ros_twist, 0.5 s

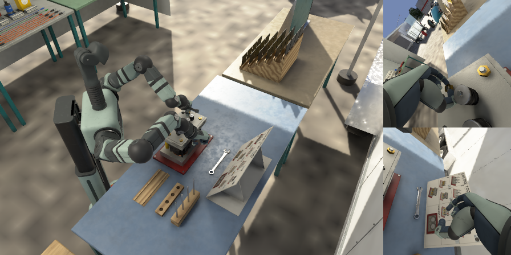R 502 -196 281, -1 1 -100, 99 10 -1, 15, tips 14 20 91, 15 58 92, 6 37 62, -9 33 55. L 500 106 200, 0 0 -100, -42 -91 0, 6, tips 14 -25 90, 15 -51 91, 5 -37 56, -8 -34 50. Base. Camera 285 -1114 1428, 12 66 -74, 98 -20 -1

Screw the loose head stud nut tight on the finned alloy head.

right_twist: {linear: {x: -0.001, y: 0.001, z: 0.000}, angular: {x: 0.01, y: 0.00, z: 0.00}}
right_gripper: {position: 0.014}
right_thumb: {thumb_x: 0.000, thumb_y: 0.000, thumb_z: 0.000}
right_index: {index_x: 0.000, index_y: 0.000, index_z: 0.000}
right_middle: {middle_x: 0.000, middle_y: 0.000, middle_z: 0.000}
right_ring: {ring_x: 0.000, ring_y: 0.000, ring_z: 0.000}
left_twist: {linear: {x: 0.005, y: -0.001, z: 0.000}, angular: {x: 0.00, y: 0.01, z: -1.85}}
left_gripper: {position: 0.000}
left_thumb: {thumb_x: 0.000, thumb_y: 0.000, thumb_z: 0.000}
left_index: {index_x: 0.000, index_y: 0.000, index_z: 0.000}
left_middle: {middle_x: 0.000, middle_y: -0.002, middle_z: -0.006}
left_ring: {ring_x: 0.000, ring_y: -0.002, ring_z: -0.002}
cmd_vel: {linear: {x: 0.000, y: 0.000}, angular: {z: 0.000}}
